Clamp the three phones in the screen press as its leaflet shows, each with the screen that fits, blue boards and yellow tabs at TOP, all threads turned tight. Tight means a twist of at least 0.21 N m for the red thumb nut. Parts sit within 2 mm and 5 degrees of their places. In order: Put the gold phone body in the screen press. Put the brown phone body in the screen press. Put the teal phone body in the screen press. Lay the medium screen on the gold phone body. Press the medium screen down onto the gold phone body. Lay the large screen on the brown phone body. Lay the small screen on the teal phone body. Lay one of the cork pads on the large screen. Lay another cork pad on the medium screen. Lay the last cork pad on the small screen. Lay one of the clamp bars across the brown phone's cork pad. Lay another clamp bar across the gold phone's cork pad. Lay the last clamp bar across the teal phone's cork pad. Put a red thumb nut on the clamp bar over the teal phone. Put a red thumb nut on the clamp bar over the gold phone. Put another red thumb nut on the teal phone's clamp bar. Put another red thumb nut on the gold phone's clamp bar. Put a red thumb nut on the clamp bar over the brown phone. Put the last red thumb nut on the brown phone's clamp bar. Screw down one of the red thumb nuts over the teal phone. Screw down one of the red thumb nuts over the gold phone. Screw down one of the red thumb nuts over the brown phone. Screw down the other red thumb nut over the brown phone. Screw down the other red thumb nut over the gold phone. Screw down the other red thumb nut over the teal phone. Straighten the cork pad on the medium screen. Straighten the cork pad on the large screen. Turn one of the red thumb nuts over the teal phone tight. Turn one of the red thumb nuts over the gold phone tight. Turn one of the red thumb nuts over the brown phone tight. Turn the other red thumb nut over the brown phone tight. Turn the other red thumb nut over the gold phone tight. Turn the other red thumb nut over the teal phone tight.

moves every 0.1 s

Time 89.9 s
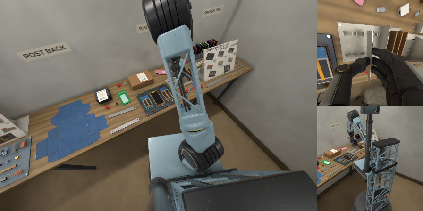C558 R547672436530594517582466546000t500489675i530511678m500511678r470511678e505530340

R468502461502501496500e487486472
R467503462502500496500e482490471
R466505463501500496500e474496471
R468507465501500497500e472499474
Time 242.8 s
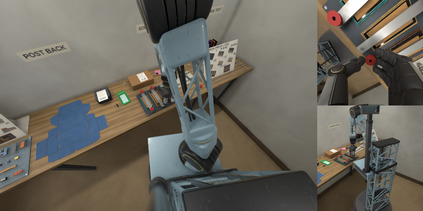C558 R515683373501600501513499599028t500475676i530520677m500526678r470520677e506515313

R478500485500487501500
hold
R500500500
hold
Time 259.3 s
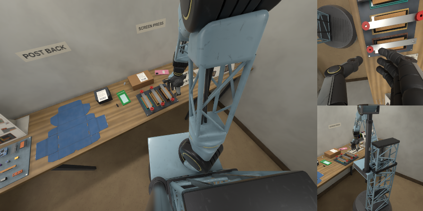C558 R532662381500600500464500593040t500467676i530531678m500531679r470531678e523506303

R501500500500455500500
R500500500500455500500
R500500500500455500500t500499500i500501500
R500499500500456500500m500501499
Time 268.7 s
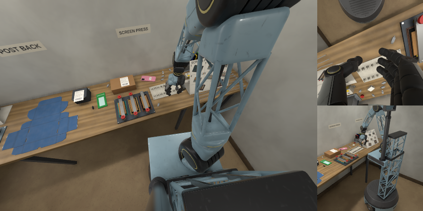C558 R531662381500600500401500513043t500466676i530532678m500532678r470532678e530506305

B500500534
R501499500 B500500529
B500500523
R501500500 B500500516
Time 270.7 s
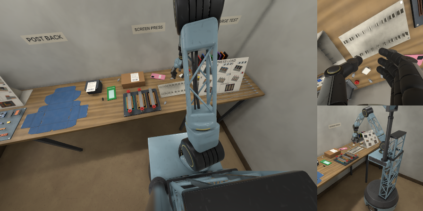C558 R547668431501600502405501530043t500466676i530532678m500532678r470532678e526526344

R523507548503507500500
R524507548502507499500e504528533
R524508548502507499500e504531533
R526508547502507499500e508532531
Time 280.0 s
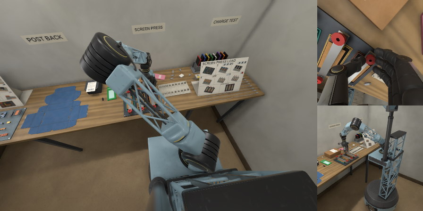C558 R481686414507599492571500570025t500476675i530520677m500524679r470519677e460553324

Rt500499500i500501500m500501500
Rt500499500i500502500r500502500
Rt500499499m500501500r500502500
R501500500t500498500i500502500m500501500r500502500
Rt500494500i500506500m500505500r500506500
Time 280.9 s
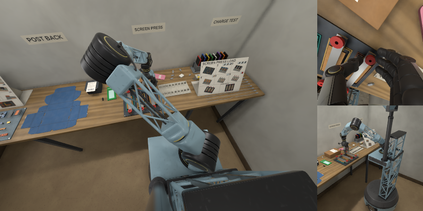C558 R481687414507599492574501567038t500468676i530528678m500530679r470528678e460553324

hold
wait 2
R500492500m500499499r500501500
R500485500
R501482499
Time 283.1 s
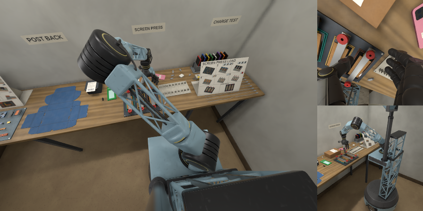C558 R481679414507599492574501567098t500439676i530560678m500560678r470560678e461550321

Rt500487500i500511500m500511500r500511500
Rt500488500i500511500m500511500r500511500
Rt500488500i500512500m500511500r500511500
R497500500500502499500t500501500i500497500m500497500r500497500
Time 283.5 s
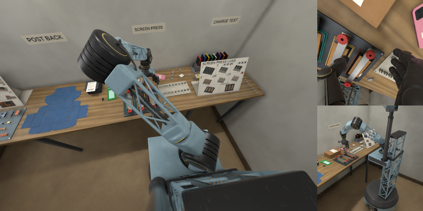C558 R481679414507599492574501567125t500425676i530574678m500574678r470574678e461550321

R483500497502509498500t500502500i500497500m500497500r500497500
R467500494504517498500t500500499i500499500m500499500r500499500
R456500493506523497500t500494500i500506500m500506500r500506500
R452500493506526496500t500497500i500502500m500502500r500502500e470522470
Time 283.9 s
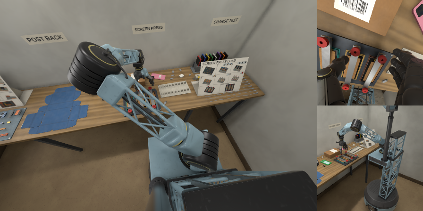C558 R466679412509600496590493544125t500425676i530573679m500573678r470573678e454554314

R452500492506526496500t500496500i500504500m500504500r500504500e469526470
R453501491506525497500t500499500i500501500m500501500r500501500e473527473
R460505493505522498500t500496500i500505500m500505500r500505500
R469509495504517498500t500494500i500506500m500506500r500506500
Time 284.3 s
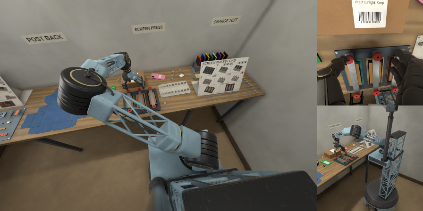C558 R448681409514599500599486509131t500422676i530576679m500576678r470576679e442565302

R483507498502509499500
hold
R501499500
hold
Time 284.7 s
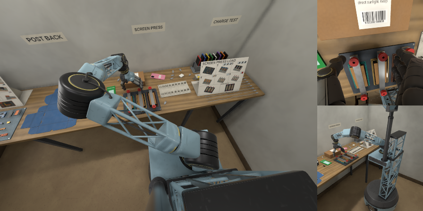C558 R445682409514599501599486504139t500418676i530580679m500580678r470580678e439569301

R500500499500500500500
hold
hold
R501500501
hold
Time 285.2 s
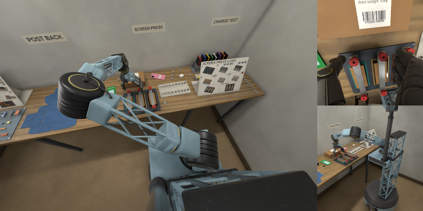C558 R445682409514599501599486504140t500417676i530580679m500580678r470580678e440569301

hold
R502505501
R506510502
R512508504
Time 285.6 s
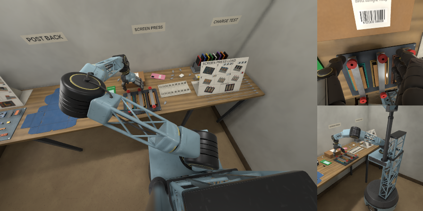C558 R446684409514599500599486504140t500417676i530580679m500580678r470580678e440569302

R517502505
R520500504e503497505
R521500501e502496502
R522500493e503492497
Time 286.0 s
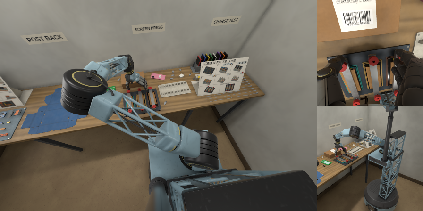C558 R455685410514599501599486503142t500415675i530580679m500580678r470580678e441569304

R520500486500500500500e503490492
R512500478t500503501e501490485
R501500473e499491480
R490500476e497495479
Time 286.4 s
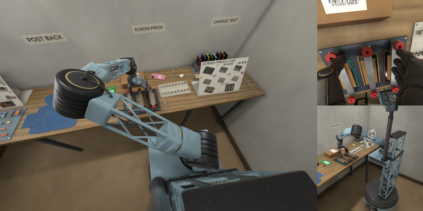C558 R459685402514599501599486502136t500421677i530580679m500580678r470580678e441564299

R483501482t500498499e496500483
R477501492t500496499e495505490
R475501502t500493498e495509499
R478500514t500491498e496511508
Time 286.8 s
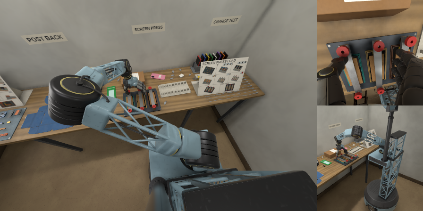C558 R450685399514599500599486505135t500421677i530580679m500580678r470580678e440565294

R486500524t500490497e498511517
R500500527t500494498e500509521
R510500524t500498499e503505520
R518499516t500502501e504501515
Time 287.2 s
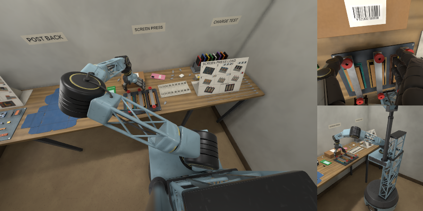C558 R450685409514599500599486504147t500410673i530580679m500580678r470580678e440569302

R523499507t500505502e505496508
R524499495t500507502e504492499
R521500485t500510503e503489491
R511500476t500510503e501489484
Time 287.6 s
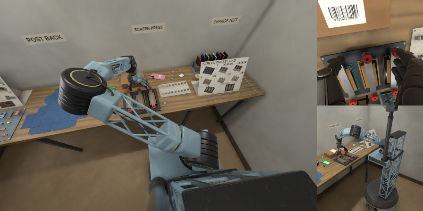C558 R459685407514599501599486501141t500416675i530580679m500580678r470580678e441566303

R498501471t500506502e499491479
R487500477t500503501e497495479
R481500484e496500484
R477500495t500497499e495506492
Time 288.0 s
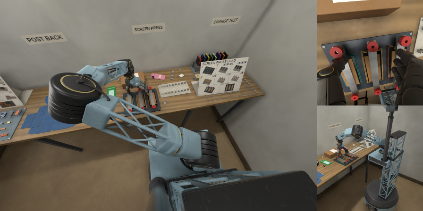C558 R454685399514599501599486503132t500425678i530580679m500580678r470580678e440564295

R476500505t500494498e495510501
R480500516t500491498e496511510
R489500526t500489497e499510518
R502500528t500494498e501509522
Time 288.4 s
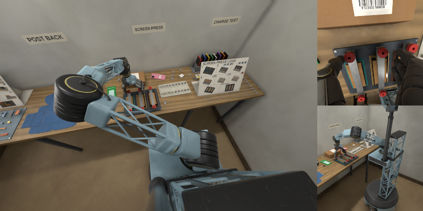C558 R448686405515599500599485505143t500414675i530580679m500580678r470580678e439568298

R513499523e503505520
R520499514e505499514
R524500505t500505502e505495507
R524499493t500508503e504492498
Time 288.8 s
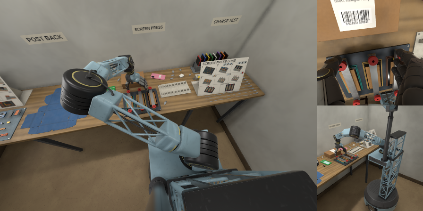C558 R456685410514599501599486502149t500408672i530580679m500580678r470580678e441568304

R520499483t500512504e503489491
R508501474t500511504e500490482
R496502471t500507502e498493478
R486500478t500502501e496497480
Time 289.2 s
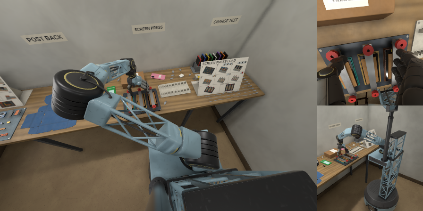C558 R458685401514599501599486502134t500423677i530580679m500580678r470580678e442564298

R480500487t500498500e495502486
R477500498t500495499e495507495
R476500508t500492498e495510503
R482500518t500491498e497511512
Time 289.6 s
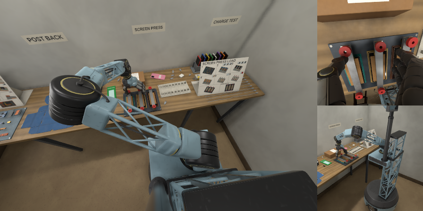C558 R449685400514599500599486505136t500421677i530580679m500580678r470580678e439566295

R492500527t500491497e499511520
R505500527t500496498e502509522
R514499522e504504519
R521499512t500503501e505498512
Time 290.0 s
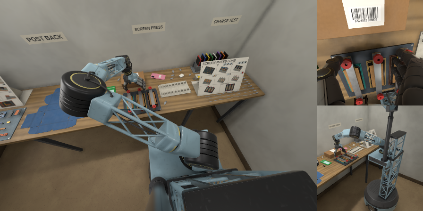C558 R451685410514599500599486504147t500410673i530580679m500580678r470580678e440569302

R525499502t500506502e504494505
R523500491t500508503e503491496
R518500481t500511504e502489488
R506501473t500509503e500490481
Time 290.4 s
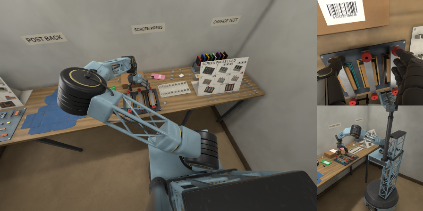C558 R459685406513599501599487501139t500418676i530580679m500580678r470580678e441566302

R494502471e497494477
R484501479t500501500e495499480
R478500488t500498500e495503487
R476500500t500495499e495508497
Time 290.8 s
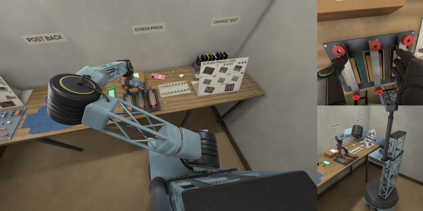C558 R453685398514599501599486503134t500423678i530580679m500580678r470580678e440564294

R477500511e496511506
R484500520t500494498e497512514
R491498525t500495498e499511519
R497491522e502504516
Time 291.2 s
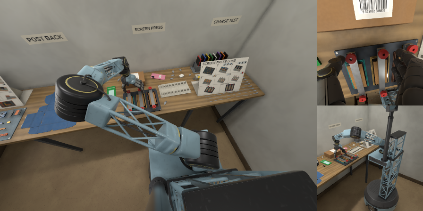C558 R447685406515599500599485504141t500416675i530580679m500580678r470580678e439569298

R499485515e504498510
R500488508t500501501e503497504
Re501499501
Rt500502501
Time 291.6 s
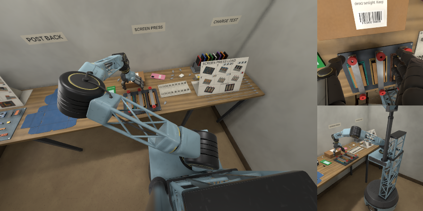C558 R446681409514599501599486504141t500416676i530580679m500580678r470580678e440568301

R499500499
R503500500t500501500
R523498505
R545498511e510490515
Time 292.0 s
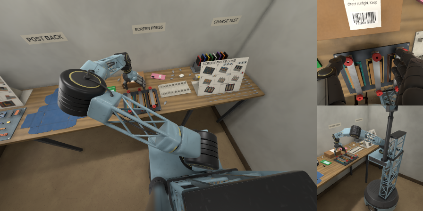C558 R450681410514599501599486504140t500417676i530580679m500580678r470580678e441567302

R556505514e511493521
R552513513e509498523
R531510507e505501515
R510503502
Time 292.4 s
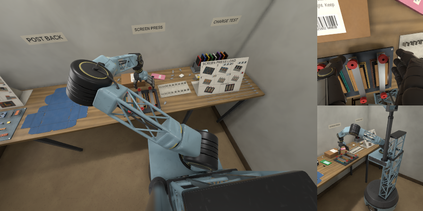C558 R470684414514599500599486504140t500417676i530580679m500580678r470580678e445565310

hold
R500500500
hold
hold
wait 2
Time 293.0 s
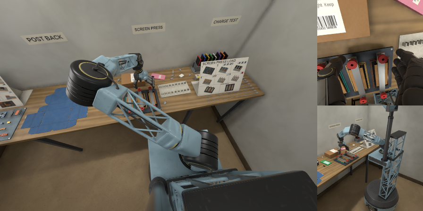C558 R470684414514599501599486504140t500417676i530580679m500580678r470580678e445565310

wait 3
R499501499
R500502499
R507502501
R516501504
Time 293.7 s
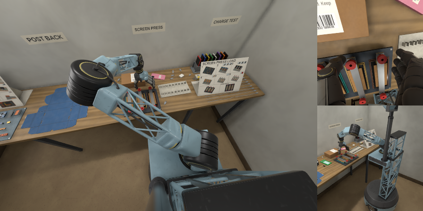C558 R471685414514599501599486504140t500417676i530580679m500580678r470580678e445565311

R520500504500499501500
R521499500
R522499493
R521500485t500504501e502493494
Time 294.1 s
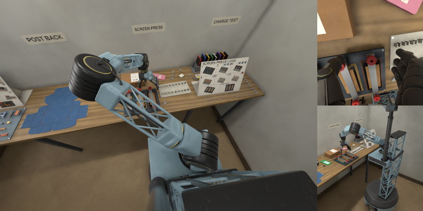C558 R481685414513599501599487502142t500415675i530580679m500580678r470580678e448562313

R513500476t500505502
R502501471
R490501476t500499500
R482501482499498499500t500497499
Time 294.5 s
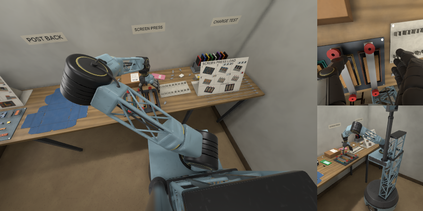C558 R481685405513599501599487503134t500423678i530580679m500580678r470580678e448558307

R476501492t500495498
R475501503t500493498
R481500514t500492497e494512505
R488499522t500492497e496513512
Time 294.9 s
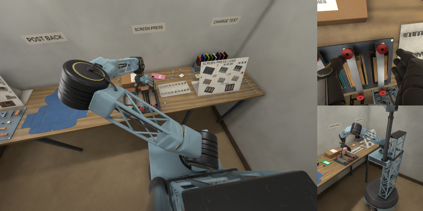C558 R473685407514599501599486505141t500416675i530580679m500580678r470580678e445561305

R498500525e500511518
R509500523
R518500516t500501501
R523499507t500504502
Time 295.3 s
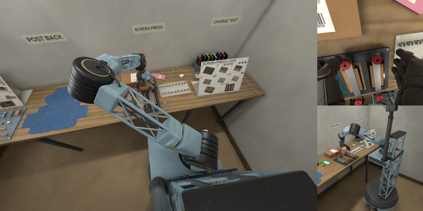C558 R477685415514599500599486504148t500409673i530580679m500580678r470580678e447564312

R524499495t500507503
R522500485t500511504
R513501475t500514504e500491486
R500502469t500510503e496492479
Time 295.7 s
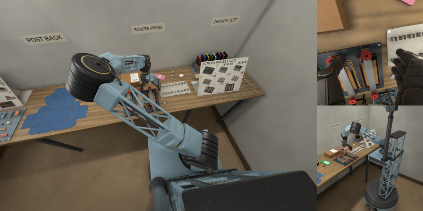C558 R483685409513599501599487501137t500420676i530580679m500580678r470580678e448560311

R487501475
R480500484
R476501494t500496499
R476501504t500494499
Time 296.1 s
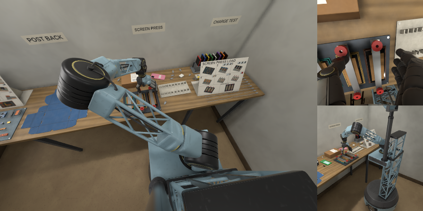C558 R476685404514599501599486504131t500426678i530580679m500580678r470580678e446559304

R481500515t500491498
R489500525t500491498e497513514
R501500527t500495498e500512519
R512499523e504507519
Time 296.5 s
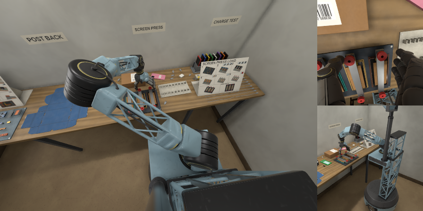C558 R473685412514599500599486505144t500413675i530580679m500580678r470580678e445564309

R520499514e506501515
R524500505t500504501e506497510
R524500493t500508502
R521500483t500511504
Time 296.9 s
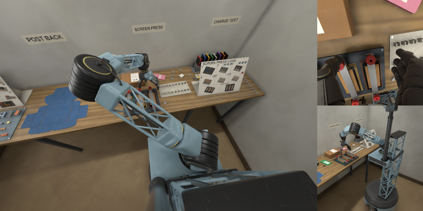C558 R482685414513599501599487501146t500411673i530580679m500580678r470580678e448563313

R511501474t500512504
R497502469t500509503
R485502477t500504501
R479501485e491503481
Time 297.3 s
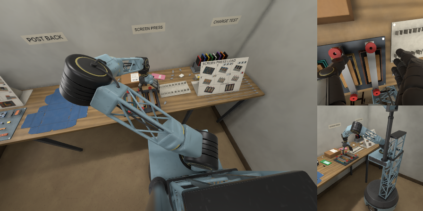C558 R480685404513599501599487503131t500426678i530580679m500580678r470580678e447558307

R476501496t500495499e491508489
R476500507t500493499e493510499
R482500517t500491498e496511508
R492500526t500491498e499511516
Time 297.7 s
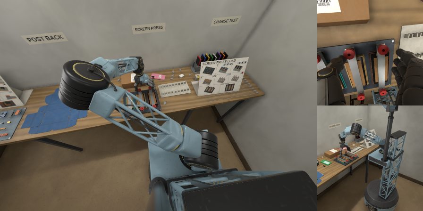C558 R472685408514599500599486506140t500417676i530580679m500580678r470580678e445562305

R504500526t500496498e502509520
R514499521t500499499
R521500512t500502500
R525500503t500505502
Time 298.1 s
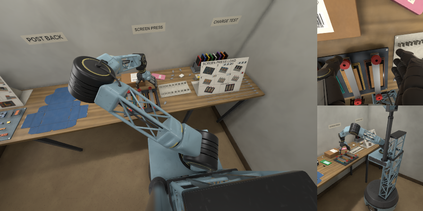C558 R477685415513599501599487504148t500408673i530580679m500580678r470580678e447564312

R524500492t500508503
R520500481t500512504
R508502473t500512504e497493483
R495503469t500509503e494495476
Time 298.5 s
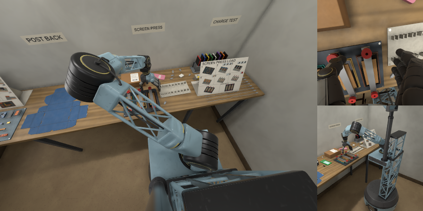C558 R483685408513599501599487502136t500421677i530580679m500580678r470580678e448559311

R484502477e492499477
R478500486t500500499
R475500497t500497499
R477499505t500495499
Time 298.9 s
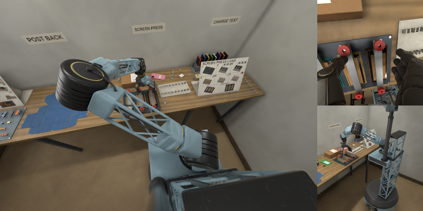C558 R474685403514599501599486504134t500422677i530580679m500580678r470580678e446560303

R483492509t500494499
R489486507t500495499
R494489503t500498499
R498496501
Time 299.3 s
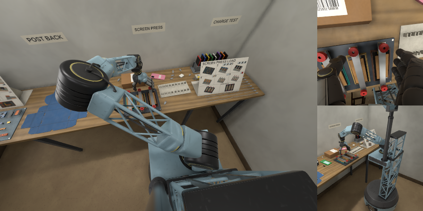C558 R470681406514599501599486504139t500418676i530580679m500580678r470580678e445560303

hold
hold
R525498514e505500516
R548498527e513499533
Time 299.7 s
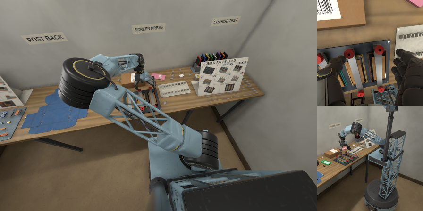C558 R477681410514599501599486504139t500418676i530580679m500580678r470580678e446560305

R559506533e517502543
R553512528e516506541
R531510517
R511503506
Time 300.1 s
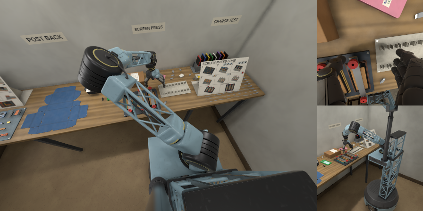C558 R494684419513599500599487504139t500418676i530580679m500580678r470580678e452561321

hold
R500500499
hold
hold
hold
